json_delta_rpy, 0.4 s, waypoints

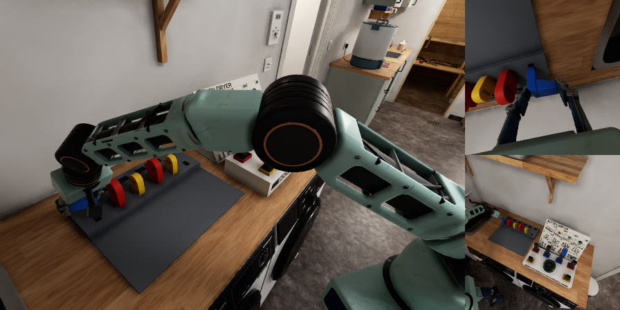R 461 660 116, 43 31 -85, -58 81 0, 61. Base. Camera -52 450 604, 76 -29 -58, -29 -95 9

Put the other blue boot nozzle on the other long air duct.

{"arm": {"position": {"x": -32.5, "y": -22.9, "z": 126.5}, "rotation": {"roll": -0.1, "pitch": 0.0, "yaw": 0.0}, "grip": 0.37}, "base": {"forward": -0.1, "left": -0.1, "turn_left": 0.0}}
